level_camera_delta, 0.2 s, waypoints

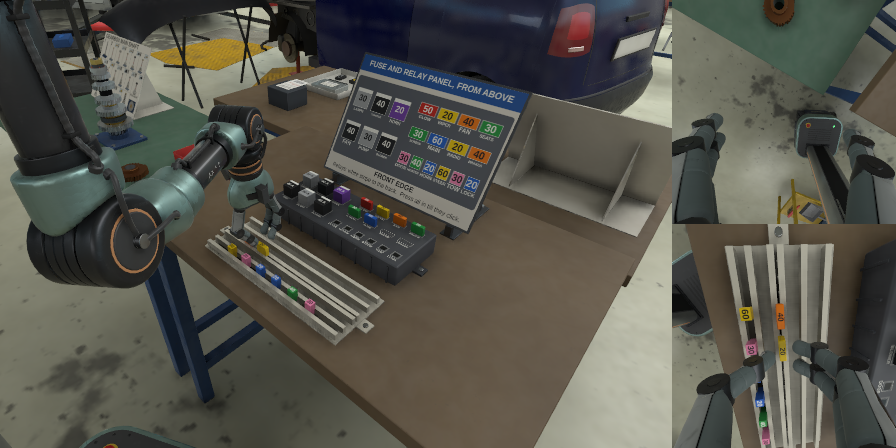R -144 517 671, 6 100 7, 68 -10 73, 18, tips 0 -18 145, 12 17 146, -12 17 146. L -729 358 994, 0 100 0, 96 0 -29, 126, tips 0 75 145, 12 -74 147, -12 -74 147. Base. Camera 1442, 1 59 81, 100 -1 0

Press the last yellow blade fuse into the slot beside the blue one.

R500515500500500500500t500501499i500500500m500500500 L501500501 B500500500
